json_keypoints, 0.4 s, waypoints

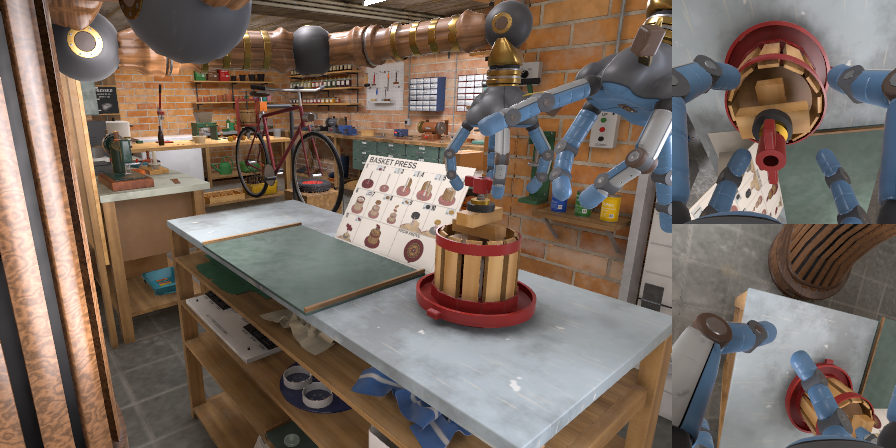R 457 -497 328, -39 23 -89, 53 85 -1, 27, tips 0 -24 179, 146 0 158, 0 23 179, -146 0 157. L 666 -261 280, -1 0 -100, -81 -59 1, 115, tips 0 67 179, 67 0 179, 0 -67 179, -67 0 179. Base. Camera -117 -721 439, 61 74 -27, 77 -64 -2
{"right": {"points": [502.9, -524.5, 435.3, 444.1, -516.8, 328.3, 469.0, -476.6, 328.0], "thumb": [0.0, -23.7, 178.6], "index": [145.5, -0.1, 157.8], "middle": [0.5, 23.1, 179.1], "ring": [-146.2, 0.0, 157.4]}, "left": {"points": [666.3, -260.7, 400.4, 611.0, -300.1, 280.8, 720.1, -221.4, 280.0], "thumb": [0.0, 67.0, 179.1], "index": [67.1, 0.0, 179.0], "middle": [0.3, -67.2, 179.0], "ring": [-66.8, -0.2, 179.0]}, "base": [0.0, 0.0, 0.000]}

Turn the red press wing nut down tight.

{"right": {"points": [502.7, -525.7, 434.9, 444.1, -517.7, 327.9, 468.7, -477.9, 327.6], "thumb": [0.0, -23.2, 179.1], "index": [144.7, -0.1, 158.2], "middle": [0.4, 23.2, 179.1], "ring": [-146.2, 0.0, 157.6]}, "left": {"points": [627.3, -293.9, 399.1, 574.3, -336.6, 279.4, 679.9, -252.2, 278.8], "thumb": [0.0, 66.3, 178.9], "index": [66.7, 0.0, 179.1], "middle": [0.0, -67.0, 179.0], "ring": [-66.4, -0.1, 178.8]}}
